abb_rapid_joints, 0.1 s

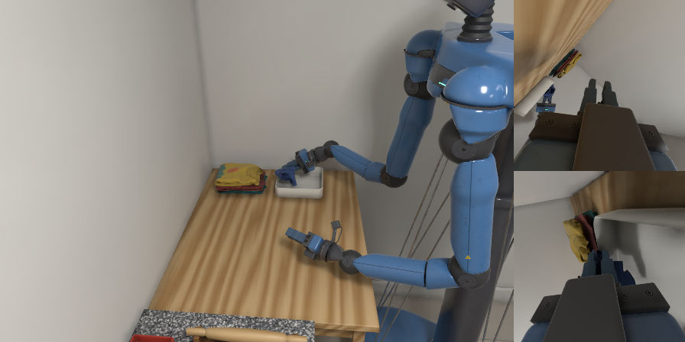R joints 46 3 91 51 -56 29, 538 -488 67, 88 0 -47, -47 0 -88, 12. L joints -22 -17 97 138 -16 -11, 485 9 96, 84 -54 3, 31 52 79, 14. Torso joints 658. Base. Camera 422 1095 937, 13 -87 -48, -99 -13 -5
T_ROB_R: MoveAbsJ [46.3,3.4,91.5,50.8,-55.6,28.9], vmax, fine, tool0;
T_ROB_R: g_MoveTo 12.1;
T_ROB_L: MoveAbsJ [-21.7,-17.3,96.7,137.8,-16.4,-11.3], vmax, fine, tool0;
T_ROB_L: g_MoveTo 14.4;
Set_torso [658.0];
Set_base [0.0,0.0,0.0];

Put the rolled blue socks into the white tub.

T_ROB_R: MoveAbsJ [46.2,3.5,89.7,51.7,-54.4,27.5], vmax, fine, tool0;
T_ROB_R: g_MoveTo 6.1;
Set_base [0.0,0.2,0.0];
